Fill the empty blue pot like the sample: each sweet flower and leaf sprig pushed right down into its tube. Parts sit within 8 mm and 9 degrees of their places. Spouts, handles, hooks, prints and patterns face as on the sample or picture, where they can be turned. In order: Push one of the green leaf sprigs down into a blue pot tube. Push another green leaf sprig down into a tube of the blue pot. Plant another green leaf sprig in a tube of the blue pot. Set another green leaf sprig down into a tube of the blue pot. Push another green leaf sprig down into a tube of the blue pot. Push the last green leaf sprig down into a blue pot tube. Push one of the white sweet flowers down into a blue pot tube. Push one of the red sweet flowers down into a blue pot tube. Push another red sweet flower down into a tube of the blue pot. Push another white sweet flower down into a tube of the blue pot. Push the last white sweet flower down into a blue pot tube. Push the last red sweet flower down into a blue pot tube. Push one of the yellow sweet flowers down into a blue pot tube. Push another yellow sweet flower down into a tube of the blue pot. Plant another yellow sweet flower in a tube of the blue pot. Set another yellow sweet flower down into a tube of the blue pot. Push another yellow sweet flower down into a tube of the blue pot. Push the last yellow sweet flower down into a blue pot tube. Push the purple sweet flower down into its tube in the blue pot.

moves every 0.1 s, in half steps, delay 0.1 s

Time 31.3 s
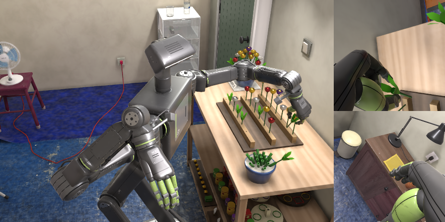C532 R495677430500600500557500418096t515488623i521606624m504606625r487607622l472604602e425680442 L639720578498586550432462563014t515474624i515434625m507456567r490458560l478460554e589685637

L468516402510502501500
L462514404510502501500
L457518404508504502500
L452520407508504502500
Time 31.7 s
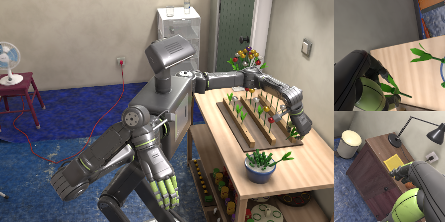C532 R495677430500600500557500418096t515488623i521606624m504606625r487607622l472604602e425680442 L631724553499582558434456561014t515474624i515434625m507456567r490458560l478460554e596685613

L449520414508502502500
L441522416507502503500
L437524421507502503500e494504414
L433528426506502501500e491490428
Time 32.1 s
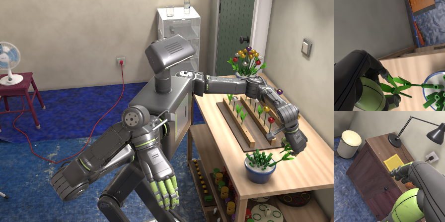C532 R495677430500600500557500418096t515488623i521606624m504606625r487607622l472604602e425680442 L618729534498578563436451559014t515474624i515434625m507456567r490458560l478460554e596687594

L430530435504502500500e489490432
L443530460
L463528485
L482520502
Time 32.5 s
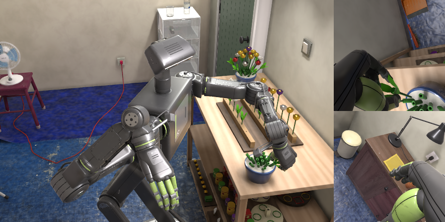C532 R495677430500600500557500418096t515488623i521606624m504606625r487607622l472604602e425680442 L607735524499576565436449558014t515474624i515434625m507456567r490458560l478460554e594686585

hold
hold
L498498501
hold
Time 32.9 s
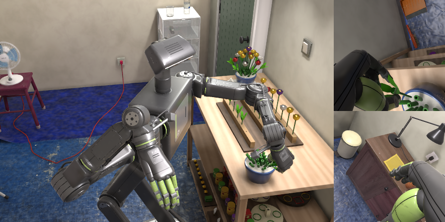C532 R495677430500600500557500418096t515488623i521606624m504606625r487607622l472604602e426680442 L606737525498576564437449558014t515474624i515434625m507456567r490458560l478460554e594688585

hold
L499498506
L497498507
L497498507
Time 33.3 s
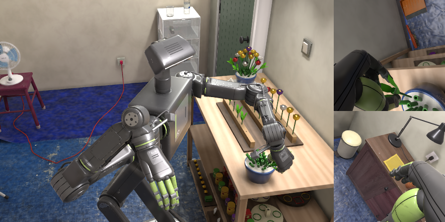C532 R495677430500600500557500418096t515488623i521606624m504606625r487607622l472604602e425680442 L606737525498576564437449558014t515474624i515434625m507456567r490458560l478460554e594688585

hold
hold
L497498502
L492500503499504498500
L486504504498506497500
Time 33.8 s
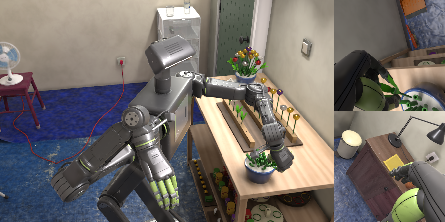C532 R495677430500600500557500418096t515488623i521606624m504606625r487607622l472604602e425680442 L605737525498576564437449558014t515474624i515434625m507456567r490458560l478460554e594688585

L488506507498502497500
L496506509499500498500
L501506509
L500506507
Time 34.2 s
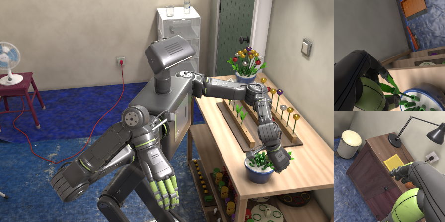C532 R495677430500600500557500418096t515488623i521606624m504606625r487607622l472604602e425680442 L604739526501577564437451560014t515474624i515434625m507456567r490458560l478460554e594689587

L498506508
L499506510
L499504510
L499500506m500500501l501500501
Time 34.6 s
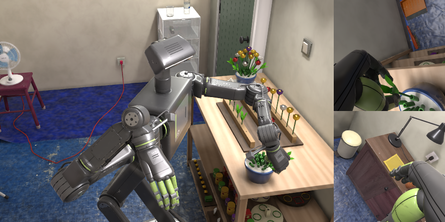C532 R495677430500600500557500418096t515488623i521606624m504606625r487607622l472604602e425680442 L604741527501577564437451560011t515472624i515436625m507456567r490458560l478460554e595690588

Li500502500
Li500502500
Lt500499501i500502501m499501507r500502506l500501505
L499502506i500503501
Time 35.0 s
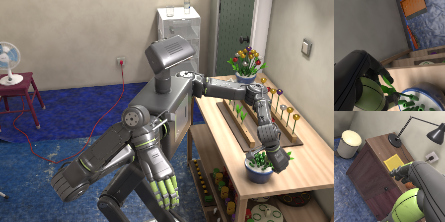C532 R495677430500600500557500418096t515488623i521606624m504606625r487607622l472604602e425680442 L604741527501577564437451560008t515470623i515438625m507456568r490458561l479460555e595690588

L497508511t500498501r500501504
L498514515t500496501
L498516520t500497500i500502499
L499518522t500495498i501506498m500500499r500500499l500500499
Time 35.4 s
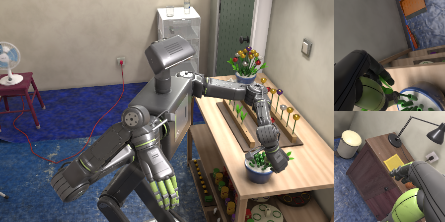C532 R495677430500600500557500418096t515488623i521606624m504606625r487607622l472604602e425680442 L603743529501577564437451561004t515468625i516441626m506457574r490460566l479461560e595692591

L498520523t500494498i501509498m500500497r500500497l501500497
L498522523i501508498
L498522523t500495499m500500497r500500497l501499497
L498518520i501503499m500500497r500500497l501500497
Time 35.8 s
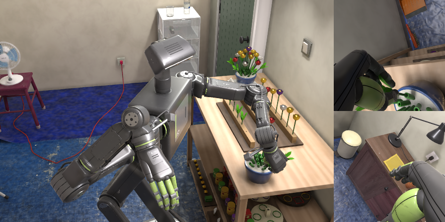C532 R495677430500600500557500418096t515488623i521606624m504606625r487607622l472604602e425680442 L603747532502577563437452561000t516466624i517447624m506457571r490460563l479461557e595694594

Lt499496499i500501500m500500497l500500498
Lt499497499m500500497r500499498l500499498
Lt499498499i500499500m500500499l500499499
Lt499499500r500499500l500499500
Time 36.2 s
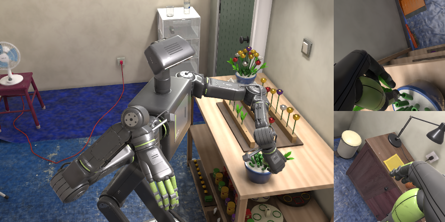C532 R495677430500600500557500418096t515488623i521606624m504606625r487607622l472604602e426680442 L603748533503577563437452561000t517466624i517447624m506456567r490459560l479460554e595694594

L502504511r500501501l500501501
L502502511t500501500m500500501
L501500509t500502500i499497500
L503500508t500505500i499495500
L501498506t499517500i499479501m500500502r500500502l501500502
L500496504t499515500i499477501m500500503r500500503l501500503
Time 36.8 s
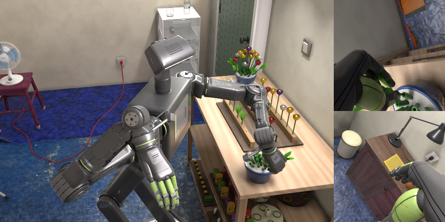C532 R495677430500600500557500418096t515488623i521606624m504606625r487607622l472604602e426680441 L603748533502577564437452561004t517469624i516444624m506456568r490460561l478461555e595694594

L498494501t499510500i499484501m500500504r500500503l501500504
L499492498t499503500m500500504r500500504l500500502
L500490496m500501505r500500504l500500502
L499486491m500501502r500500502
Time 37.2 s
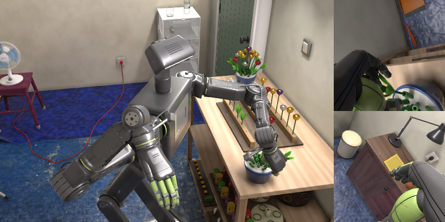C532 R495677430500600500557500418096t515488623i521606624m504606625r487607622l472604602e426680442 L603747533501577564437451560029t516483624i515423626m506456573r490460565l479461559e595694593

L500482488
L499480487r500500499
L499478484
L499476484
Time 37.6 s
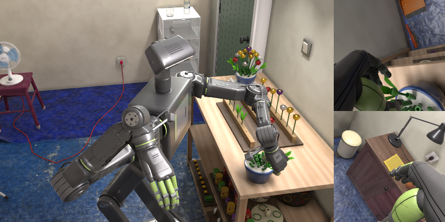C532 R495677430500600500557500418096t515488623i521606624m504606625r487607622l472604602e425680442 L604744530501577564437451560029t515484624i515423626m506457575r490460567l479461560e595692591

L501476486
L500480488
L499486491
L499490494
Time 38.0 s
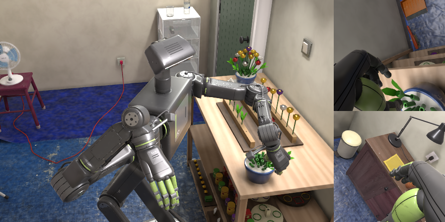C532 R495677430500600500557500418096t515488623i521606624m504606625r487607622l472604602e425680442 L604739526501577564437451560029t515484624i515423626m506457575r490460566l479461560e594690587

hold
hold
hold
L503496508500496500500e501486502
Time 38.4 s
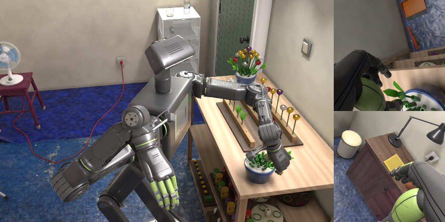C532 R495677430500600500557500418096t515488623i521606624m504606625r487607622l472604602e425680442 L604738525501577564437451560029t515484624i515423626m506457575r490460566l479461560e594689586

L503494512500490500500e502478503
L503500517502490499500e501486502
L503508520503492501500e501496506
L502514522e503496512
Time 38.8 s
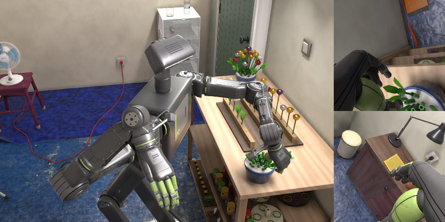C532 R495677430500600500557500418096t515488623i521606624m504606625r487607622l472604602e425679442 L604739528497576565433450556029t515484624i515423626m506457575r490460566l479461560e595686587

L499522524e503506517
L496518521
L497516518
L497508511
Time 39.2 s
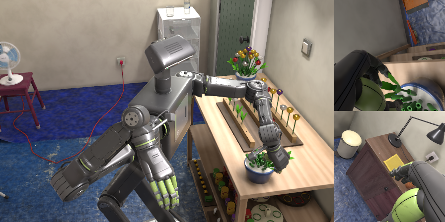C532 R495677430500600500557500418096t515488623i521606624m504606625r487607622l472604602e425680442 L604743532497576565433450555029t515484624i515423626m506457575r490460566l479461560e595687590

hold
hold
Lt500494500i500507500
Lt500488500i500513500
Lt500488500i501514500
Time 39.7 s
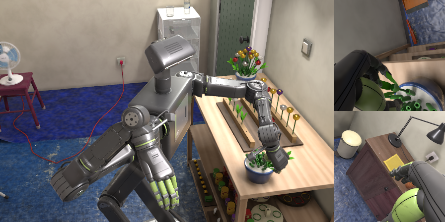C532 R495677430500600500557500418096t515488623i521606624m504606625r487607622l472604602e425680442 L604744532497576565433450555024t515481624i515427626m506457575r490460566l479461560e595688591

Lt500489500i501513500
Lt500495500i500504499
Lt500497499i500507498m500500498r500499499l500500499
Lt501495498i501508497m500500497r500500497l501500497
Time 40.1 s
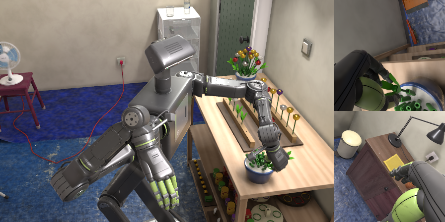C532 R495677430500600500557500418096t515488623i521606624m504606625r487607622l472604602e425680442 L604744532497576565433450555012t515473625i515435626m506457575r490460566l479461560e595688591

Lt501496498i501507498m500500497
Lt501497499i501504499m500500497r500500497l501500497
L498500501t500496499m500500497r500500497
L497500499m500500497r500499498l500499498
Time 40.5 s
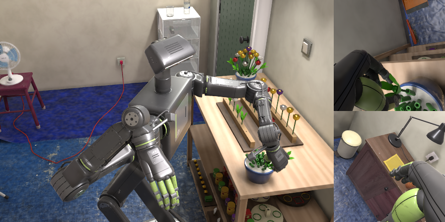C532 R495677430500600500557500418096t515488623i521606624m504606625r487607622l472604602e425680442 L604744532497576565433450555012t516474624i515437626m506457571r490460563l479461556e595688591

L496502500i500503499
L496504505
L498508508
L498510513
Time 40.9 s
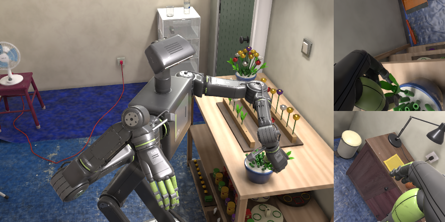C532 R495677430500600500557500418096t515488623i521606624m504606625r487607622l472604602e425680442 L604745532497576565433450555011t515473624i515437625m507456568r490459561l479460555e595689591

L498510513t501496499i501504499
L498510513
L498510513
L497508511t500497500i500504500r500499499
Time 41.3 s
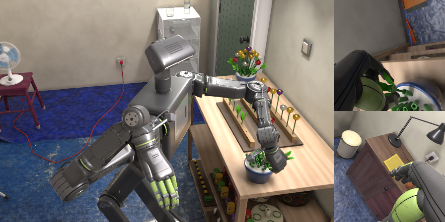C532 R495677430500600500557500418096t515488623i521606624m504606625r487607622l472604602e425680442 L604747534497576565433450555009t516471624i516438625m507456568r490459561l479460555e595690593

L496506509i500504499m500500499
Lt500495499i500506499r500499498l500500499
Lt500493498i501507498m500499498
Lm500499498r499499498l500499498
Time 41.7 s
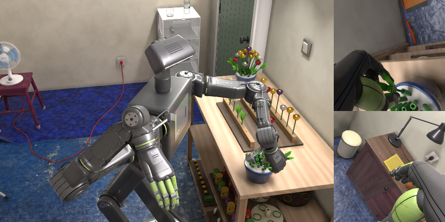C532 R495677430500600500557500418096t515488623i521606624m504606625r487607622l472604602e425680442 L604748535497576565433450555008t516470624i516439625m507456567r490458559l479460554e595690594

Lt500495499i501505499r500500499l500499499
Lt500499500i500501500m500501501r500500501l500500501
L499498503t500501500i500498500m500501501
L500496500t500503500i499496500m500501501
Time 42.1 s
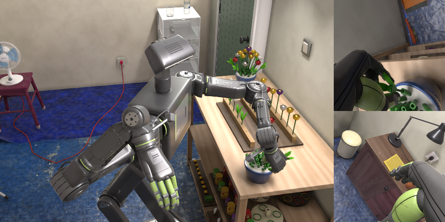C532 R495677430500600500557500418096t515488623i521606624m504606625r487607622l472604602e425680442 L604748535497576565433450555008t516471624i516439625m507456566r490458559l478459554e595690594

L500494500t500505500i499495500
L499494498t499514500i499484500m500500502r500500502l501501502
L498492497t500510500i500487500l501502503
L498492497t500507500m500500502
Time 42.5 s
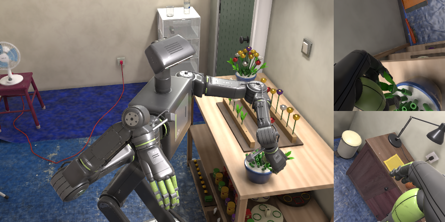C532 R495677430500600500557500418096t515488623i521606624m504606625r487607622l472604602e425680442 L604747534497576565433450555023t515480624i515428626m507457568r490458561l479460555e595690593

L500490496m500500505r500500502l500500502
L500488496m500500505l500500502
L500486493r500500502
L499476484r500500502l500500502
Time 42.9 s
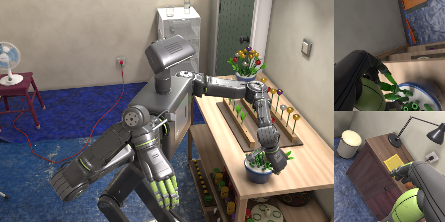C532 R495677430500600500557500418096t515488623i521606624m504606625r487607622l472604602e425680442 L604745532497576565433450555029t515484624i515423625m507457573r490458563l479461559e595689591

L501464478497500499500m500500501
L502446492493500500500r500501501
L505434516488500500500
L505436546486500499500r500501501
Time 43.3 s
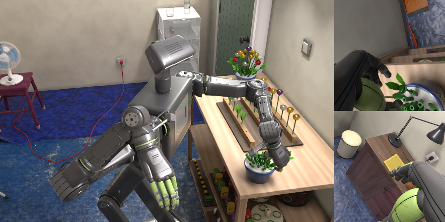C532 R495677430500600500557500418096t515488623i521606624m504606625r487607622l472604602e425680442 L604736530497578562433452557029t515484624i515423625m507457574r490459565l478461560e595686590

L504448568484502501500
L503464562488502500500r500501501e502484576
L501478544493500500500e499488548
L501490521e499496522
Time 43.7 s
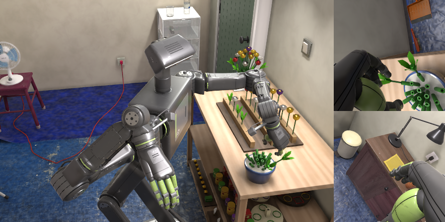C532 R495677431500600500557500418096t515488623i521606624m504606625r487607622l472604602e425680442 L605727542498585553433459562029t515484624i515423625m507457574r490460566l478461560e596681608

Re502504499 Le500496504
hold
hold
hold
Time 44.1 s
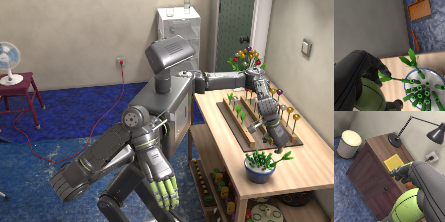C532 R495677430500600500557500418096t515488623i521606624m504606625r487607622l472604602e425680442 L605726542497585553434459562029t515484624i515423625m507457574r490460566l479461560e596681609

hold
hold
L500500504
hold
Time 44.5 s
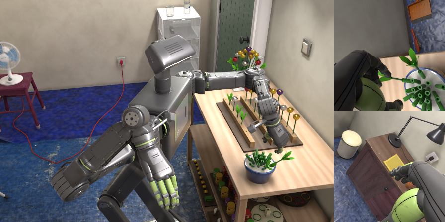C532 R495677430500600500557500418096t515488623i521606624m504606625r487607622l472604602e425680442 L605726543497585553434459562029t515484624i515423625m507457574r490460566l479461560e596681609

hold
hold
B500503504
B499512518
L499498506 B498523536
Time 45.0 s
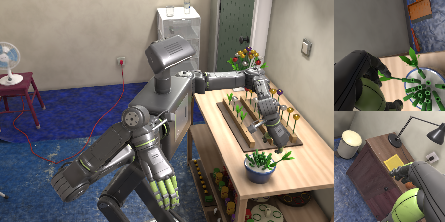C532 R496677430500600500558500418096t515488623i521606624m504606625r487607622l472604602e426680442 L606727543497584553433459562029t515484624i515423625m507457574r490460566l479461560e596681610

B497533551
B497539558
B497539558
B497534552
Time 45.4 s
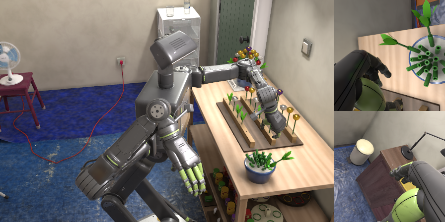C532 R517677446500600500568500427096t515488623i521606624m504606625r487607622l472604602e447680446 L610727573490585552425459552029t515484624i515423625m507457574r490460566l479461560e590681638

B498526540
B499514522
hold
hold
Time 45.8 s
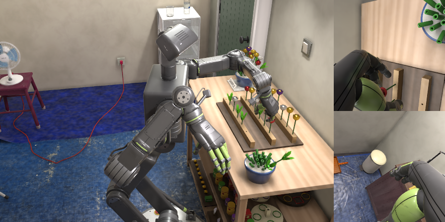C532 R533676463500600499577499436096t515488623i521606624m504606625r487607622l472604602e462680454 L609727601483585550419459543029t515484624i515423625m507457574r490460566l479461560e583681660

hold
hold
hold
hold
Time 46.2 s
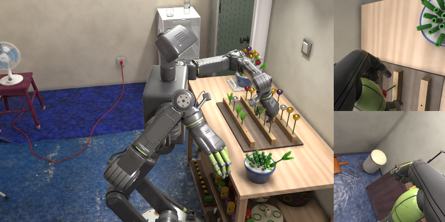C532 R532678460500600500577500436096t515488623i521606624m504606625r487607622l472604602e462680454 L609726597484584551420459542029t515484624i515423625m507457574r490460566l479461560e583681660

hold
hold
hold
L497480514497504502500
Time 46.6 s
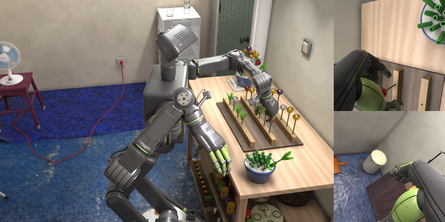C532 R533677461500600500577500436096t515488623i521606624m504606625r487607622l472604602e462680454 L609727599483585551419459543029t515484624i515423625m507457574r490460566l479461560e583681660

L493466530493510504500
R498496508 L490468544488518507500
L489480551486526511500
L489490554484528512500
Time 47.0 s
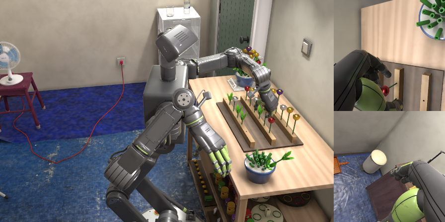C532 R533677461500600500577500436096t515488623i521606624m504606625r487607622l472604602e463680454 L608721605485587547426458553029t515484624i515423625m507457574r490460566l479461560e578680671

L488496552484530512500
L488500552485530509500
L489502554485530509500
L489504554485530509500
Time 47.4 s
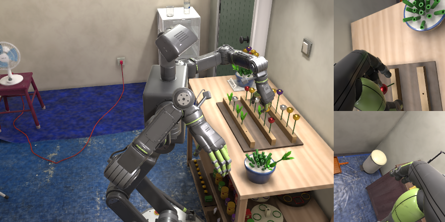C532 R533677461500600500577500436096t515488623i521606624m504606625r487607622l472604602e462680454 L606721615487590541442460571029t515484624i515423625m507457574r490460566l479461560e572683682

L489506554485532509500
L489508551485532509500
L489508551486532508500
L489510551485532507500
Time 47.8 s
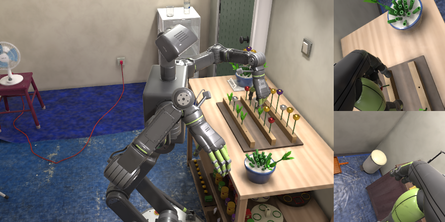C532 R533677461500600500577500436096t515488623i521606624m504606625r487607622l472604602e462680454 L604723627490594532466467588029t515484624i515423625m507457574r490460566l479461560e560687694

L489510551485532507500
L489512551487532506500
L491514550487532506500
L490514548486532504500
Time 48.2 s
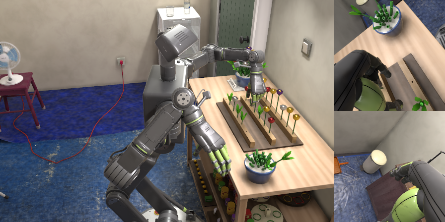C532 R532677461500600500577500436096t515488623i521606624m504606625r487607622l472604602e462680454 L602725638493597524490476597029t515484624i515423625m507457574r490460566l479461560e552689700

L488516550488534503500
L488518550488534503500
L490518548488534503500e483496511
L492520547488534500500e486496508
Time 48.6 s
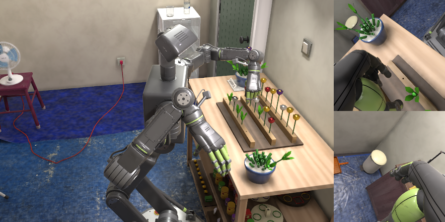C532 R532677461500600500577500436096t515488623i521606624m504606625r487607622l472604602e462680454 L600729648495599515516486598029t515484624i515423625m507457574r490460566l479461560e547690703

L491520546488534500500e485508507
L488524545488534500500e489512505
L491526543488534500500e490508504
L491530543490532499500e498506501
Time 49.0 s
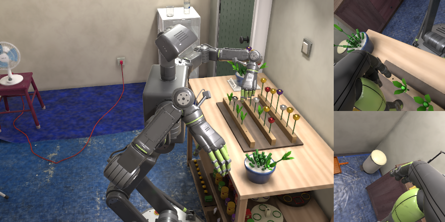C532 R533677461500600500577500436096t515488623i521606624m504606625r487607622l472604602e462680454 L598735658498600507540495591029t515484624i515423625m507457574r490460566l479461560e544691704

L493534537490530499500
L495538529492522498500
L495536519496514498500
L498522508
